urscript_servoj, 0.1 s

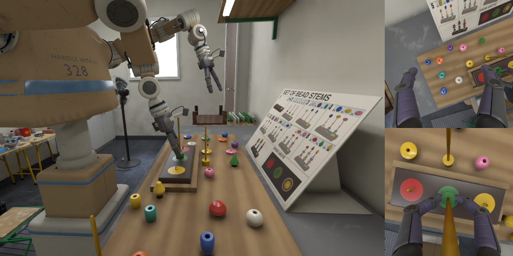R joints 101 -12 -120 97 -60 -15 -80, 382 -11 65, 35 6 -93, 15 -99 0, 21, tips 0 -20 145, 0 17 146. L joints 121 28 -110 88 -69 13 -138, 518 218 268, 34 -12 -93, -34 -94 0, 126, tips 0 75 146, 0 -74 147. Torso joints 511. Base. Camera 465 -577 300, -6 97 -25, 100 6 -2
servoj([1.7708, -0.2167, -2.0973, 1.6964, -1.0521, -0.2561, -1.3947]) # right
rq_move(212) # right
set_thumb([0.000, -0.020, 0.145]) # right
set_index([0.000, 0.017, 0.146]) # right
servoj([2.1111, 0.4882, -1.9184, 1.5405, -1.2027, 0.2189, -2.4044]) # left
rq_move(0) # left
set_thumb([0.000, 0.075, 0.146]) # left
set_index([0.000, -0.074, 0.147]) # left
set_torso([0.511])
set_base([0.000, 0.000, 0.0000])

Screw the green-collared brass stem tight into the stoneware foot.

servoj([1.7366, -0.2174, -2.0476, 1.6710, -1.1300, -0.2667, -1.3507]) # right
rq_move(241) # right
set_thumb([0.000, -0.015, 0.144]) # right
set_index([0.000, 0.009, 0.144]) # right
servoj([2.1124, 0.4865, -1.9179, 1.5391, -1.2037, 0.2202, -2.4041]) # left
set_base([0.000, 0.000, 0.0002])
